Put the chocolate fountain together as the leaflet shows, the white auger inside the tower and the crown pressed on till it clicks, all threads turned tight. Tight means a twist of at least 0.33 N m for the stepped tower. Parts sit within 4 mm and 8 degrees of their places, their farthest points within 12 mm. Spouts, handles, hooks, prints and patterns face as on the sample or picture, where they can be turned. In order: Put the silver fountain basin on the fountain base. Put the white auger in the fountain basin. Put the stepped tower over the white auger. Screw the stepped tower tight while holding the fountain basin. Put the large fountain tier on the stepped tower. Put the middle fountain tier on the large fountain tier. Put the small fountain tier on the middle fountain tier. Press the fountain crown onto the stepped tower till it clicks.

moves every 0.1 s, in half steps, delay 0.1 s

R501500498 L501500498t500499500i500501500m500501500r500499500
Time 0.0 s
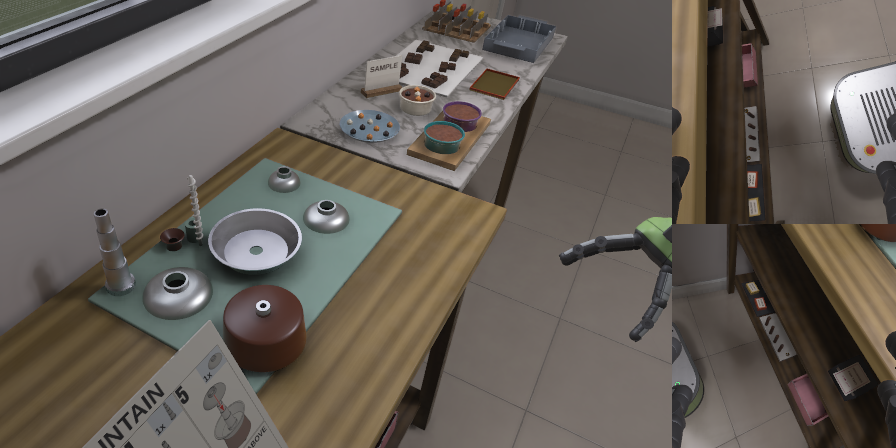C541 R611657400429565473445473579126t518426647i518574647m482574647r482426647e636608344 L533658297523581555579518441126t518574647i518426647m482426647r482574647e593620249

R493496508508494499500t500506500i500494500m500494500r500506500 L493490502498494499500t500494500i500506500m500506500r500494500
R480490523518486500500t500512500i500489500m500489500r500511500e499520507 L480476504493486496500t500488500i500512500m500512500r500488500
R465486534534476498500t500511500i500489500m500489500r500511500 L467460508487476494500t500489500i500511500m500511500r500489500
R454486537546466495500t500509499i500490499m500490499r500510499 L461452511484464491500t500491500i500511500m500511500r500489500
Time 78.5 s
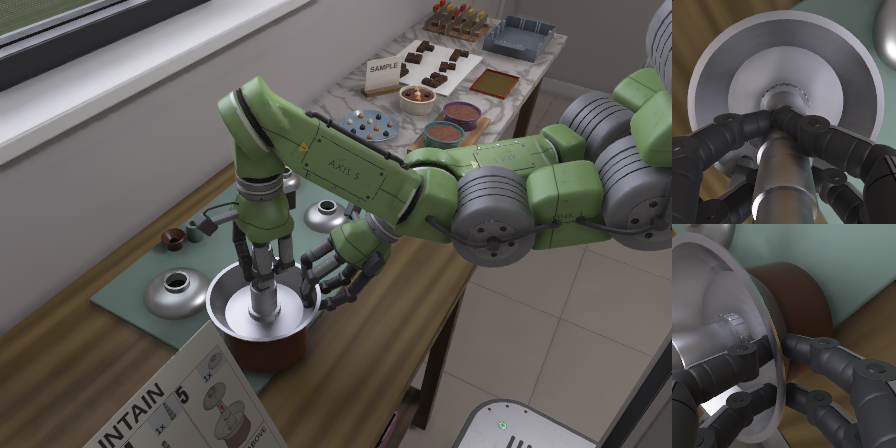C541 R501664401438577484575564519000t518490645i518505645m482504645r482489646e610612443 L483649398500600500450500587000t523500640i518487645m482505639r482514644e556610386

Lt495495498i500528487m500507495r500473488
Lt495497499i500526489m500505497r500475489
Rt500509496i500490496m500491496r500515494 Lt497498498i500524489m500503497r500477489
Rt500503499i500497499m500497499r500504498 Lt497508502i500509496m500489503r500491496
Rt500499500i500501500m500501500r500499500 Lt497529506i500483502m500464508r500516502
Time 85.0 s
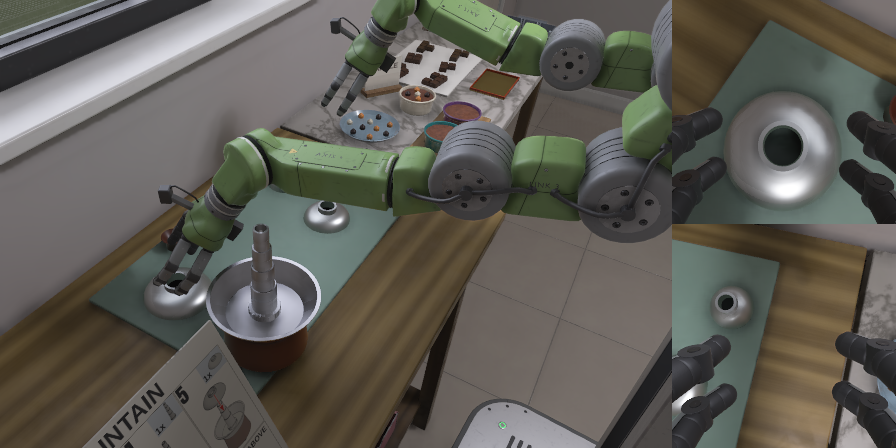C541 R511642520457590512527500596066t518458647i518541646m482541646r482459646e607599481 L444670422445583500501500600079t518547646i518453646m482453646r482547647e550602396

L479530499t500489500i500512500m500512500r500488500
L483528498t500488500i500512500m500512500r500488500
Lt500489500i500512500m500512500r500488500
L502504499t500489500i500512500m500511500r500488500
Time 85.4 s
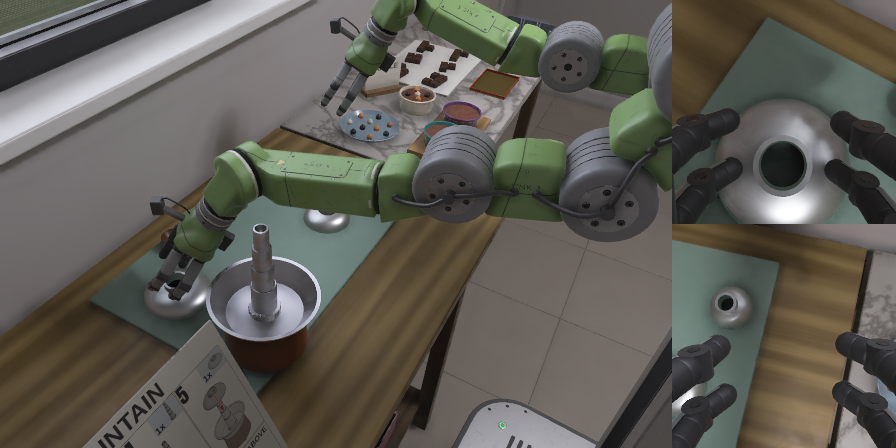C541 R511641520457590512527500596066t518458647i518541646m482541646r482459646e607598481 L440676422445583500501500600050t518533646i518467647m482467646r482534647e545602397

Lt500496500i500506499m500506499r500493499
Lt500488496i500519494m500521494r500479493
Lt500478491i500533485m500536484r500464484
L500498500t500475488i500535481m500542479r500459479
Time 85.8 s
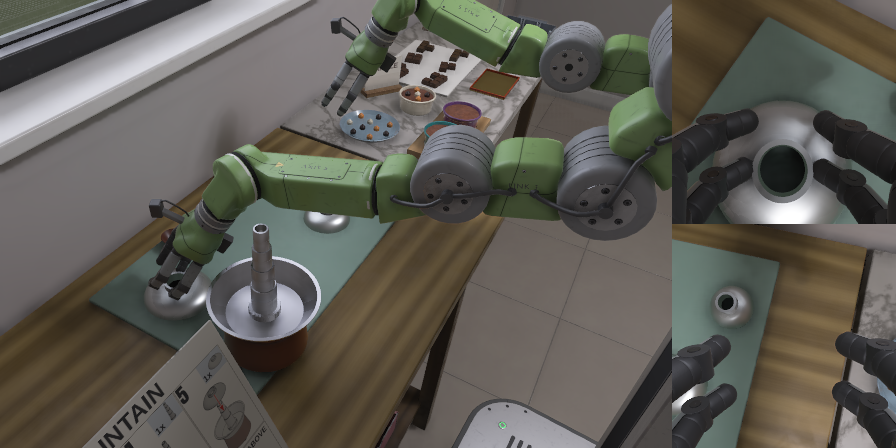C541 R511641519457590512527500596066t518458647i518541646m482541646r482459646e607598481 L440676421445583500501500600021t518520644i518484643m482473646r482526646e545602397

L500492500t500488494i500517491m500537483r500464483
L502482499t500514507i500478510m500503501r500497501
L504466499500500500500t500515507i500477510
L504456501m500504501r500496501
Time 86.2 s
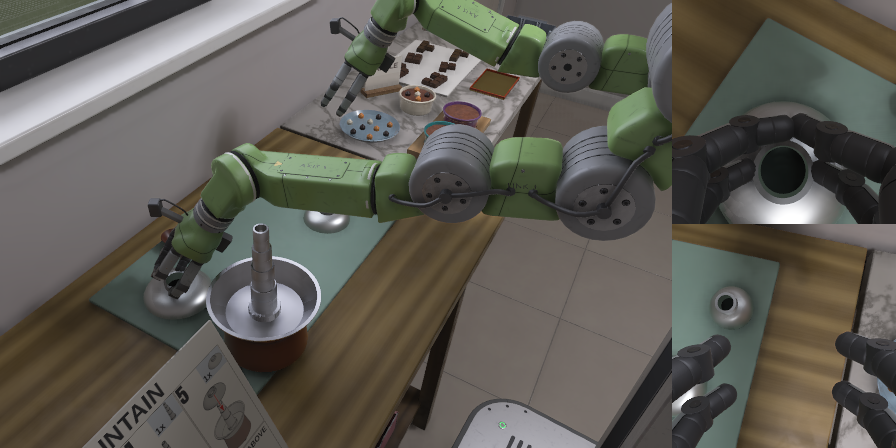C541 R511641520457590512527500596066t518458647i518541646m482541646r482459646e607598481 L439674422445583500501500600009t518516644i518491642m482473647r482527647e545601397

Re496496501 L504468499t500504501i500492502m500506500r500494500e500498500
L502486501i500498501m500507499r500493499
L502496499m500508499r500492499
hold
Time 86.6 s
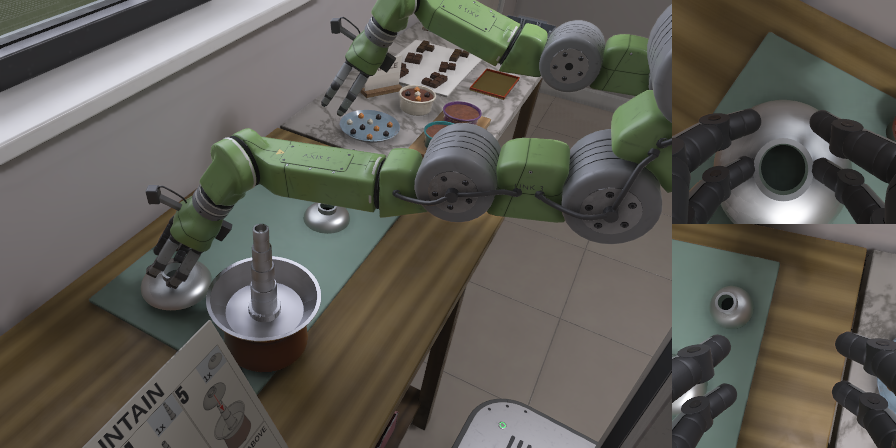C541 R511641519457590512527500596066t518458647i518541646m482541646r482459646e607598481 L440670422445584500501500600030t518523646i518477646m482473648r482527648e546601396

L502498499m500509498r500491498
Lr500490498
Lm500510497r500489497
L504490499m500511497
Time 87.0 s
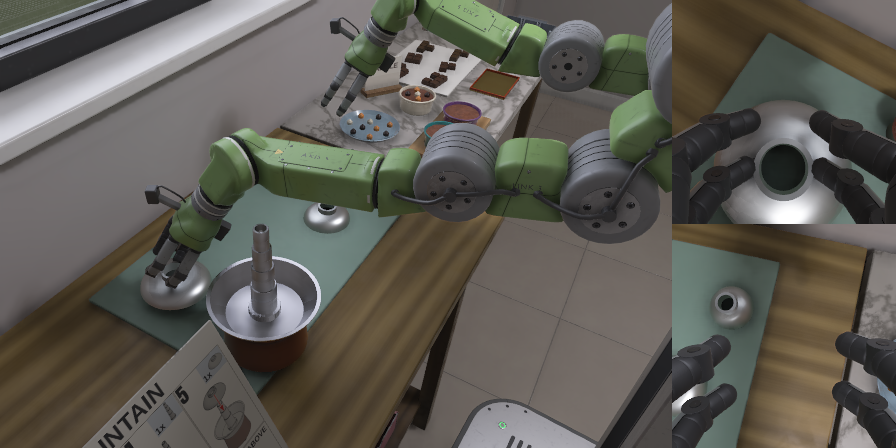C541 R511641520457590512527500596066t518458647i518541646m482541646r482459646e608598481 L440670422445584500501500600030t518523646i518477647m482473648r482527648e546601396

L506470498r500488497
L510446497m500512496r500488496
L513420494r500487496
L518402491m500513496
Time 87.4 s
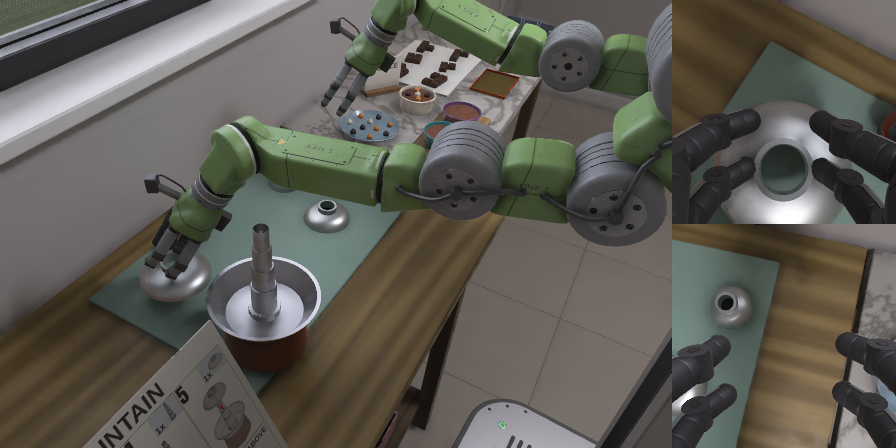C541 R511641520457590512527500596066t518458647i518541646m482541646r482459646e608598481 L441660421445583500501500600030t518523646i518477647m482474647r482527648e549599395

L525394487r500486495
L531394485m500514496r500485495
L535396482
L538398479m500515496r500484495
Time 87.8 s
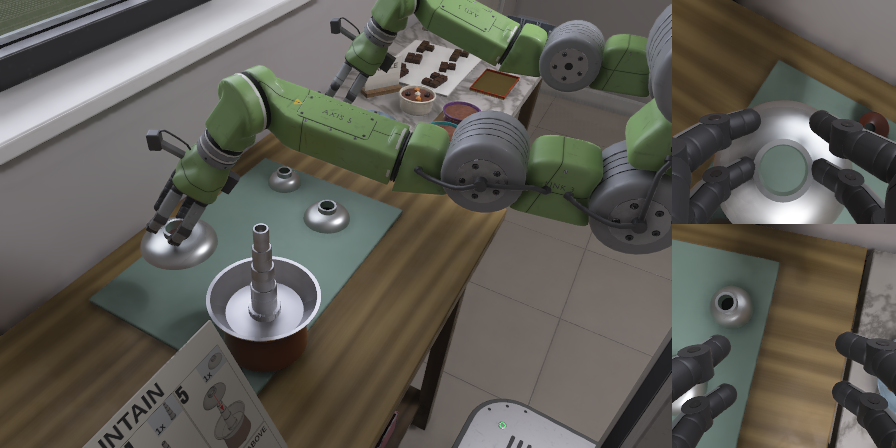C541 R511641520457590512527500596066t518458647i518541646m482541646r482459646e607598481 L446639418444583501501500600030t518523646i518477647m482474647r482526647e554594393

L545402475
L552406470501498498500m500516495r500483495
L561414465m500517495
L570422459r500482495
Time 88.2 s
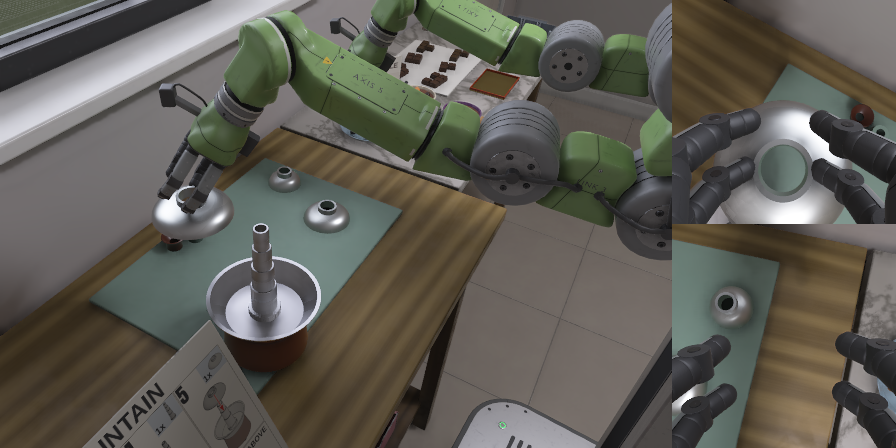C541 R511641520457590512527500596066t518458647i518541646m482541646r482459646e607598481 L456620412445583501501499600030t518523646i518477647m482474647r482526647e562589390

L579436454m500518495
L584454451r500481494
L586478448499500498500m500519494
L578502450499502498500r500480494
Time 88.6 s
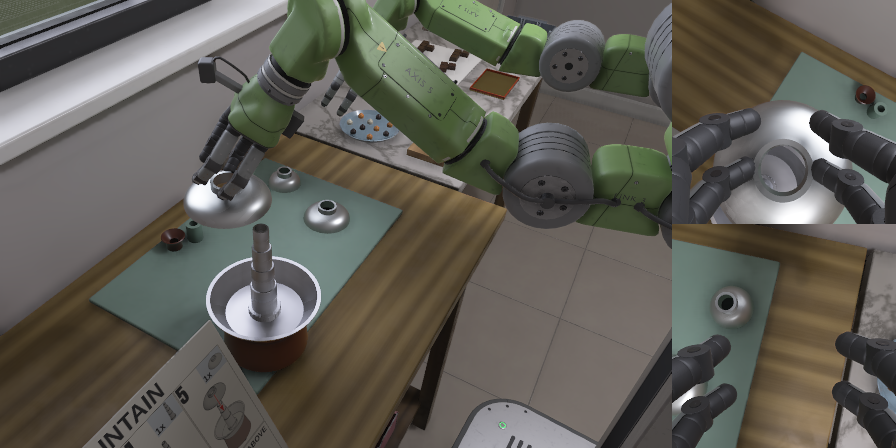C541 R511641520457590512527500596066t518458647i518541646m482541646r482459646e607598481 L472610403444583501501499600030t518523646i518477647m482474647r482526647e572596385

L557522464m500520494
L534534481r500479494
L514538492m500521493
L503534497r500478493
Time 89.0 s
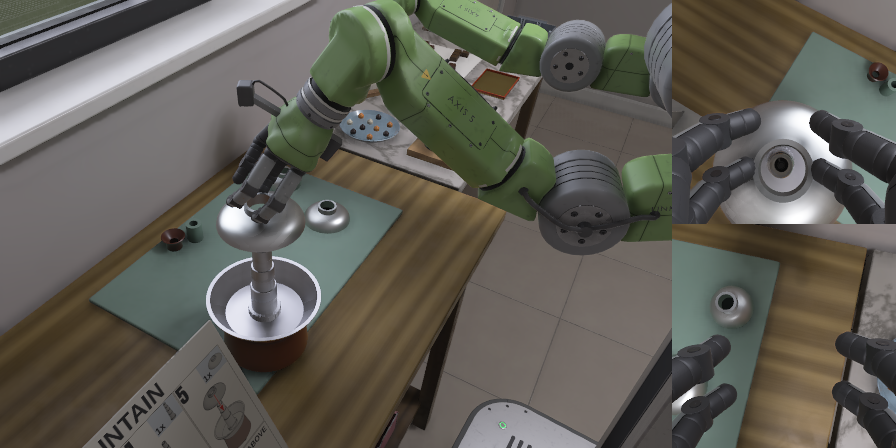C541 R511641520457590512527500596066t518458647i518541646m482541646r482459646e607598481 L480616398445583502502499600030t518523646i518477647m482474647r482526647e580602382

L502520499m500522493
Lr500477493
Lm500523493
L504498499r500476492
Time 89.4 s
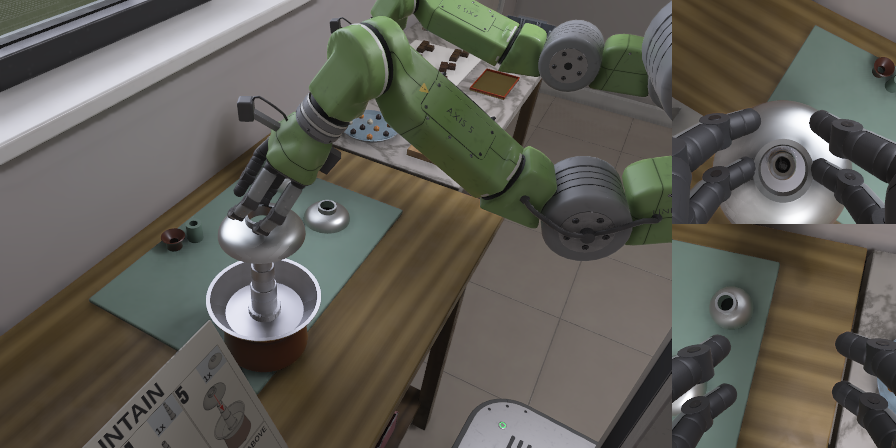C541 R511641520457590512527500596066t518458647i518541646m482541646r482459646e607598481 L480618398445584501502499600030t518523646i518477647m482474647r482526647e581603382

Lm500524492
hold
L502506499m500525492r500475492
Re498498501 L502522499r500475491e500520500
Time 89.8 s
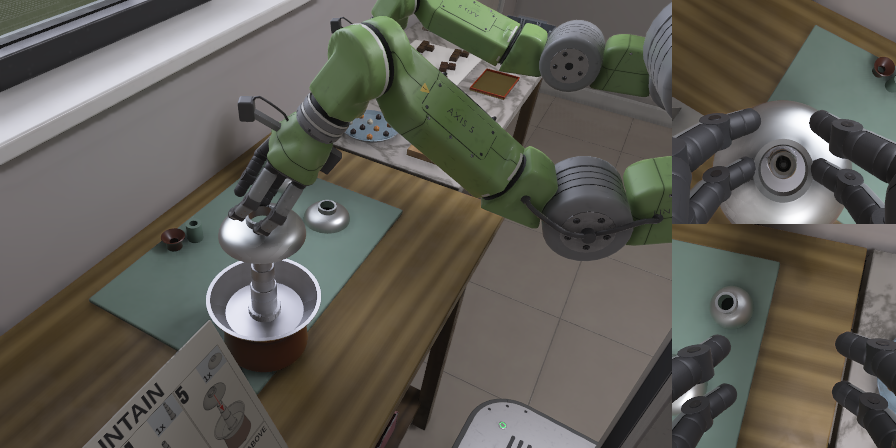C541 R511641520457590512527500596066t518458647i518541646m482541646r482459646e607598481 L480619397445584501502499600030t518523646i518477647m482474647r482526647e581603382

L502542499499500502500m500525491r500474491
L502560499m500526491
L502570501r500473491
L504576501m500527491
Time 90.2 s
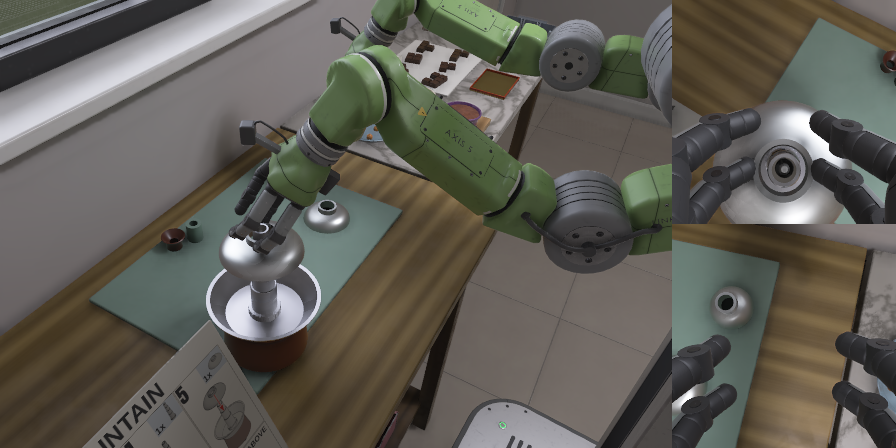C541 R511641520457590512527500596066t518458647i518541646m482541646r482459646e607598481 L480630397445583501501500600030t518523646i518477647m482474647r482526647e584609382

L502572499m500527490r500473490
L502562499m500528490r500472490
L502548499
L504536499r500471489
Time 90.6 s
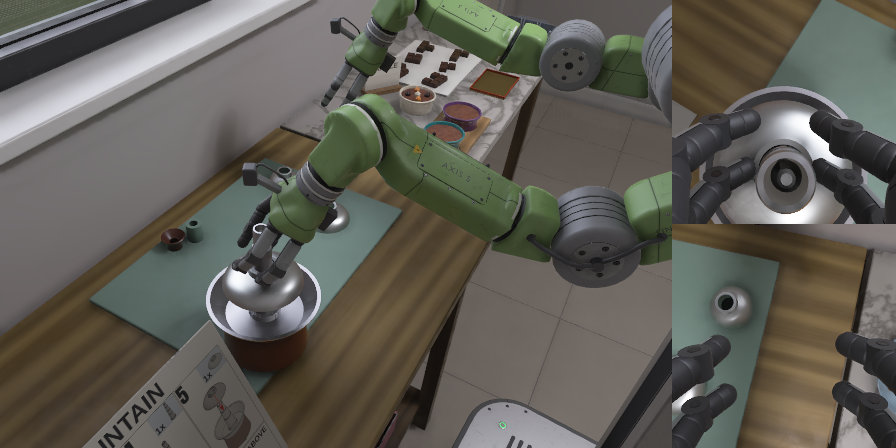C541 R511641520457590512527500596066t518458647i518541646m482541646r482459646e607598481 L480644398445583501502500600030t518523646i518477647m482474647r482526647e587613381

L504524499m500529489
L504512499
Lm500530489r500470488
hold
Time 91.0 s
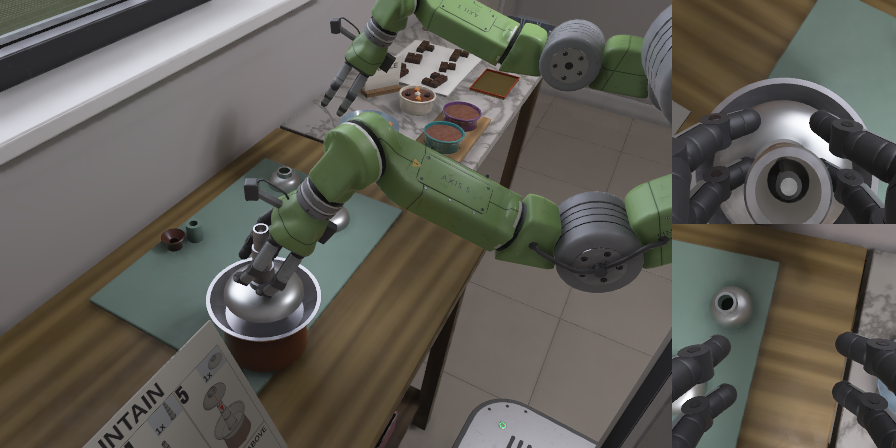C541 R511641520457590512527500596066t518458647i518541646m482541646r482459646e607598481 L480647397444583501502500600030t518523646i518477647m482474647r482526647e588615381

Lr500469488
Lt500505500i500494500m500525490r500474489
Lt500511500i500489500m500519492r500480491
Lt500515500i500484500m500512494r500488493
Lt500516500i500483500m500505496r500495496
Lm500501497r500498497
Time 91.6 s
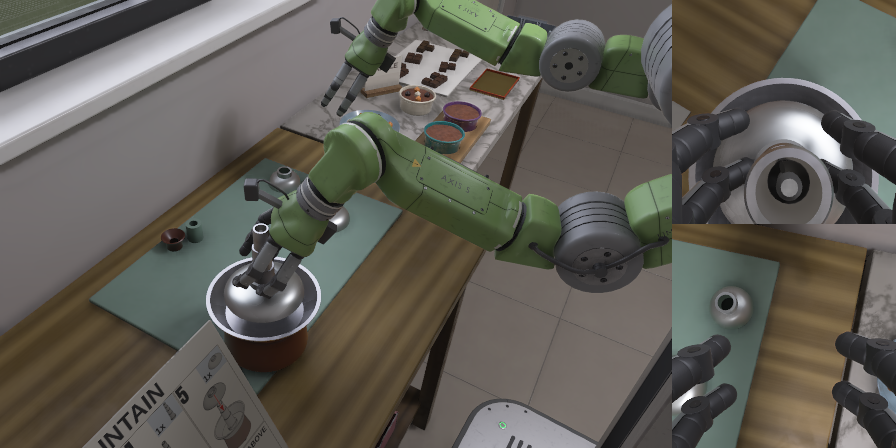C541 R511641520457590512527500596066t518458647i518541646m482541646r482459646e607598481 L480647397444583501502500600056t518536646i518465647m482474645r482527645e588615381

Lm500498499r500501499
Lm500495500r500503500
Lm500492501r500506501
Lm500488502r500511502
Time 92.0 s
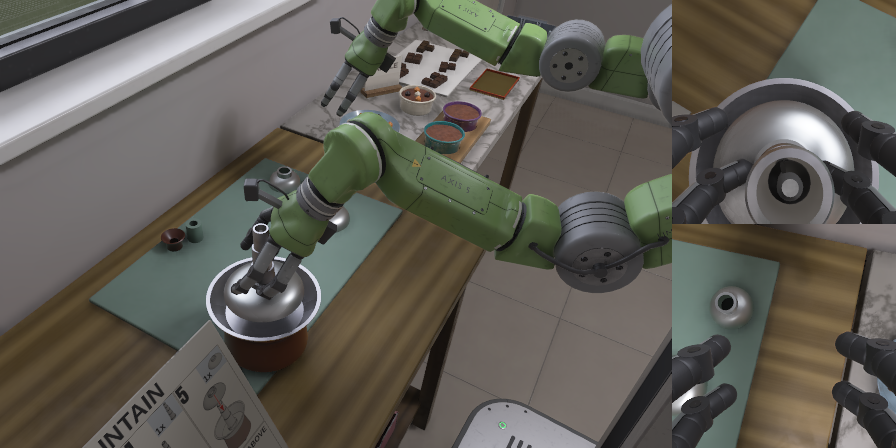C541 R511641520457590512527500596066t518458647i518541646m482541646r482459646e607598481 L480647397444583501502500600073t518544646i518456647m482470644r482529644e588615381

Lm500488502r500513502
Lm500491501r500510501
Lr500506501
L504494501
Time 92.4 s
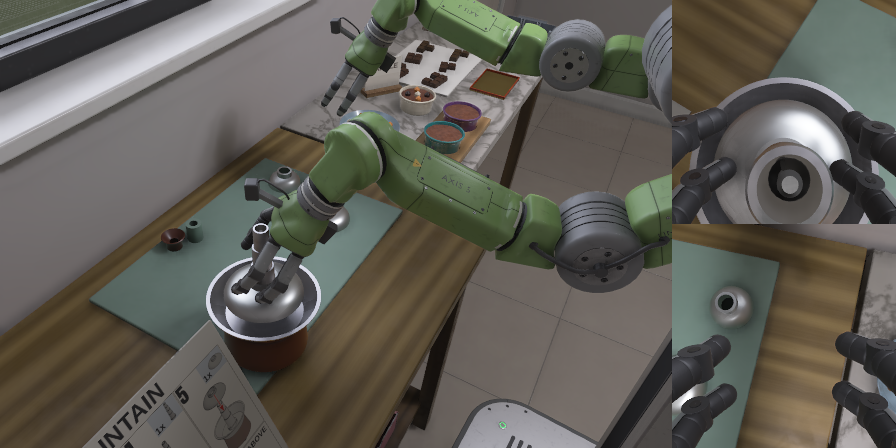C541 R511641520457590512527500596066t518458647i518541646m482541646r482459646e607598481 L480647397445583501502500600073t518544646i518456647m482457646r482542646e588615381

L506482500
L500466500499502498500
L481448505498508494500
L461440517495514489500
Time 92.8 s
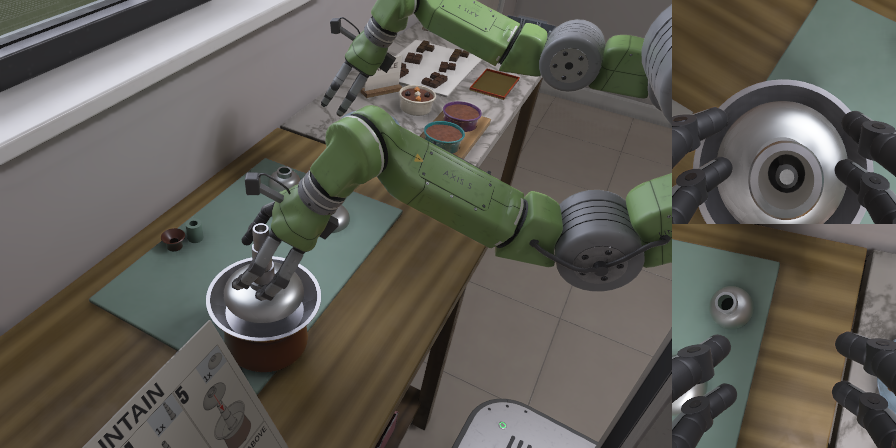C541 R511641520457590512527500596066t518458647i518541646m482541646r482459646e607598481 L480643398445584501503500600073t518544646i518456647m482456646r482544647e585612381

L450440536494522485500
L455450558494526485500
L473468576494528485500
L495486588494530487500
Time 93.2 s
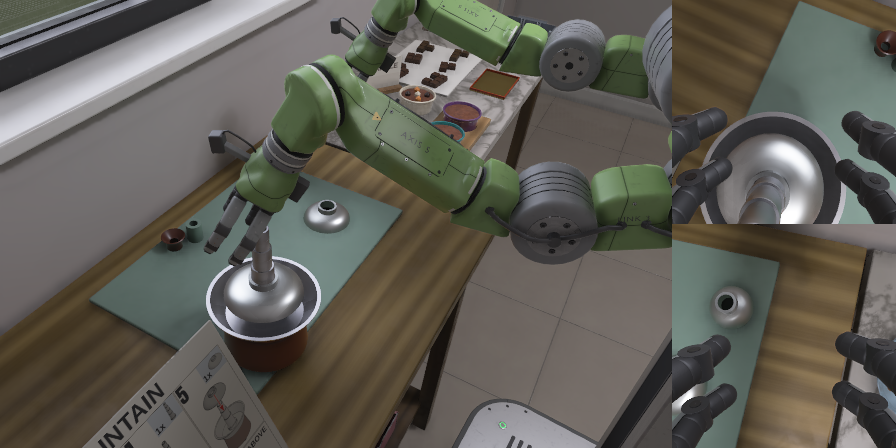C541 R511641520457590512527500596066t518458647i518541646m482541646r482459646e607598481 L470632406454589505518503598073t518544646i518455647m482456646r482544647e568603387

L516502597497530488500
L531516599500528492500
L540528597500526494500
L545534591501524496500
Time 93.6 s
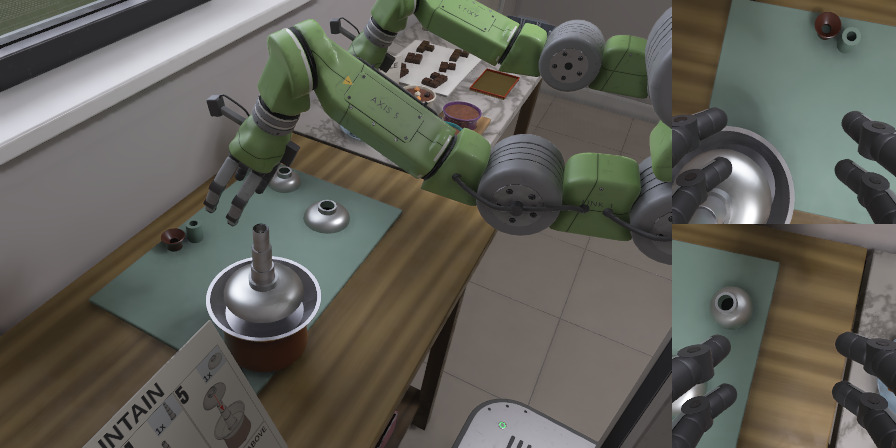C541 R511641520457590512527500596066t518458647i518541646m482541646r482459646e608598481 L474634427463592512538504592073t518544646i518455647m482456646r482544647e565601392

L550540588501522496500
L552542585501520498500
L555546581501518498500
L558548578501518498500
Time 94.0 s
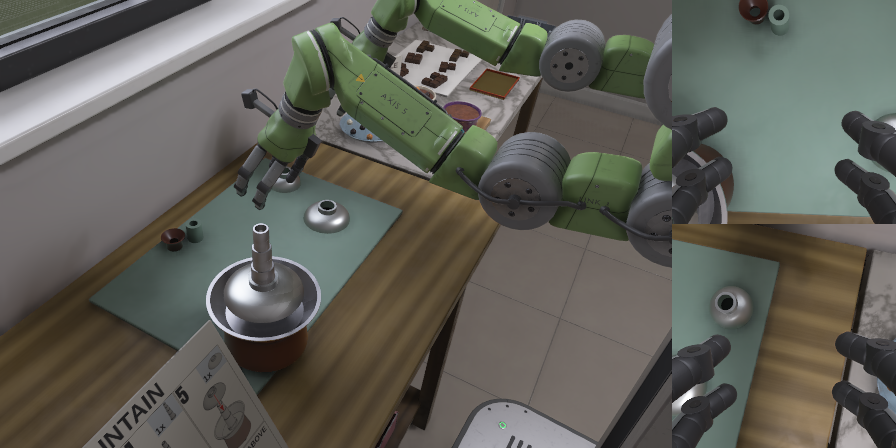C541 R511641520457590512527500596066t518458647i518541646m482541646r482459646e607598481 L484643445468593517552503585073t518544646i518455647m482456646r482544647e569604397

L558550578502518499500
L558552576502516499500
L559554573504516499500
L556558570504516499500
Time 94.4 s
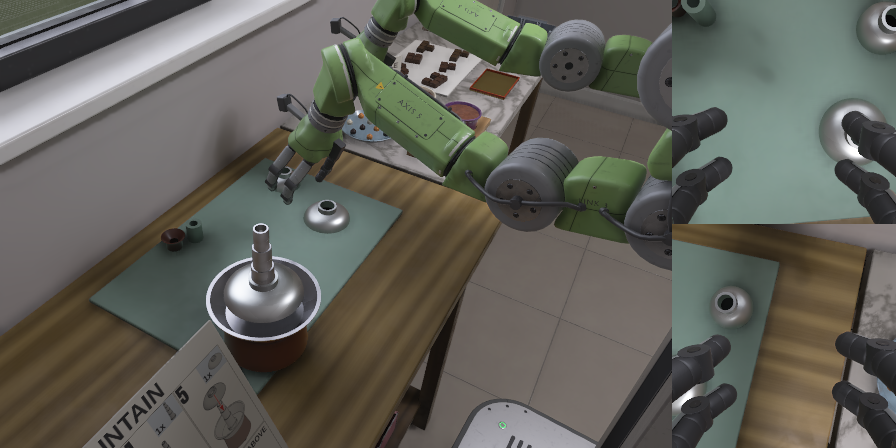C541 R511641520457590512527500596066t518458647i518541646m482541646r482459646e607598481 L495654461471593521562502579073t518544646i518455647m482456646r482544647e573608400

L552560565502516499500
L542556557502514499500
L529548540502512499500
L515532525502508499500
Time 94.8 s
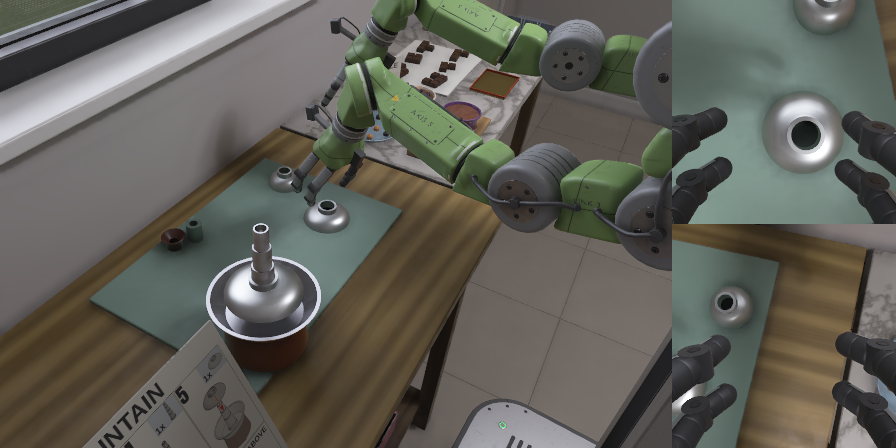C541 R511641520457590512527500596066t518458647i518541646m482541646r482459646e607598481 L505666474474593524570501572073t518544646i518455647m482456646r482544647e574611403

L506516509
hold
hold
hold
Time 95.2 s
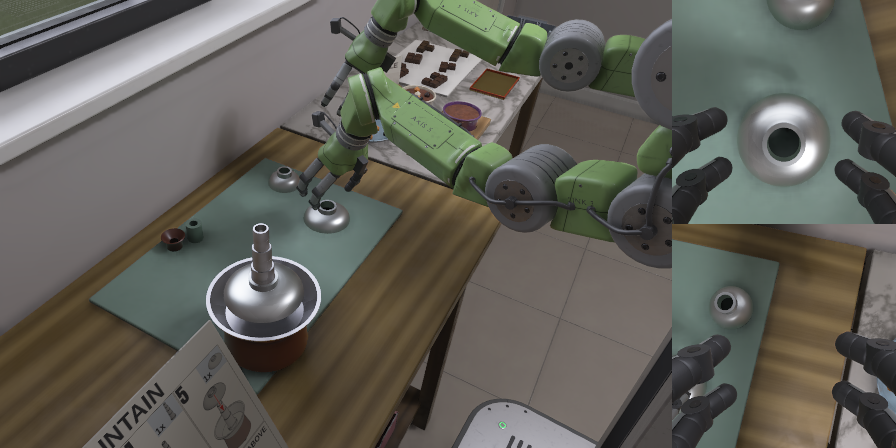C541 R511641520457590512527500596066t518458647i518541646m482541646r482459646e607598481 L506669477475593525571500570073t518544646i518455647m482456646r482544647e574612403

hold
hold
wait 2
Re498488501 L497518503t500495501i500504500m500505501r500496500e493492506
L492536508t500490501i500510500m500510501r500490500
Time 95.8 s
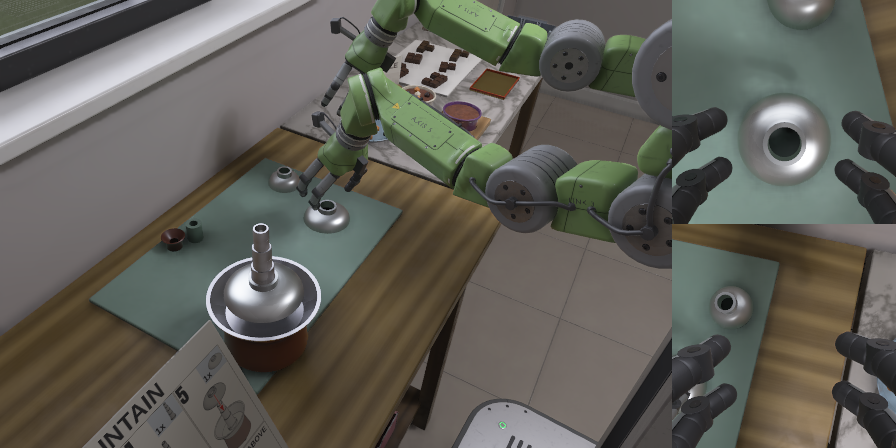C541 R511641520457590512527500596066t518458647i518541646m482541646r482459646e608597481 L506670477475593525571500570071t518543647i518456647m482457646r482544647e574611404

L490540509t500488500i500512500m500512500r500488500
L494532508t500488500i500512500m500512500r500488500
L497516505502500501500t500487500i500512500m500512500r500488500
Lt500489500i500512500m500512500r500488500
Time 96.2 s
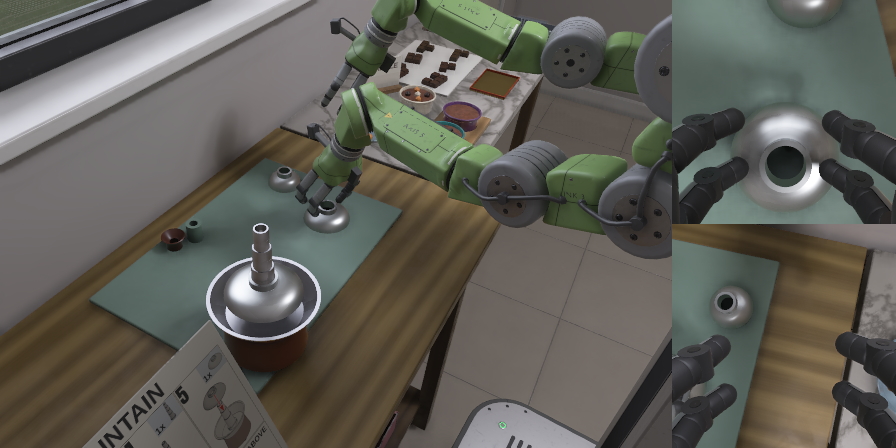C541 R511642520457590512527500596066t518458647i518541646m482541646r482459646e608597481 L504677479475593526571500570041t518528647i518470647m482471647r482530647e572612406

Lt500495498i500508498m500508498r500492498
Lt500484494i500523492m500524492r500476492
Lt500476489i500533484m500536483r500464483
Lt500478490i500530485m500537482r500463482
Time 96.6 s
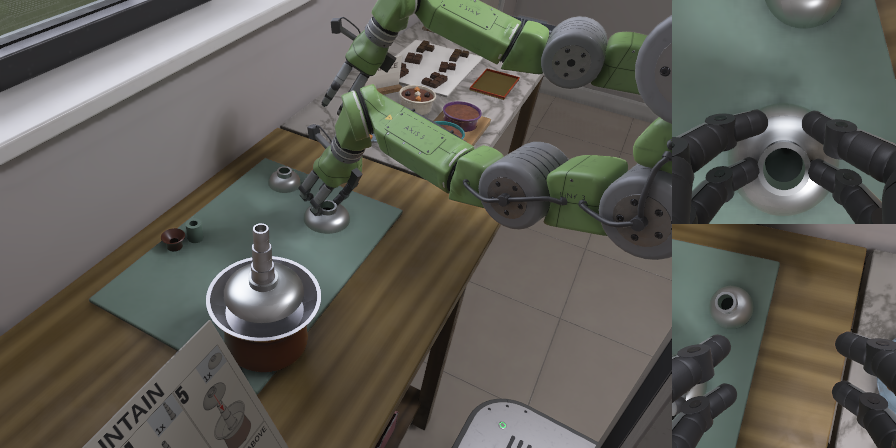C541 R511641520457590512527500596066t518458647i518541646m482541646r482459646e608597481 L504677479474593526571500570000t518509641i518494640m482477646r482524646e572612406

L500492500t500512506i500485507m500502501r500497501
L502482499i500483508m500503501r500496501
L502466499t500512505
L502458499m500505499r500494499
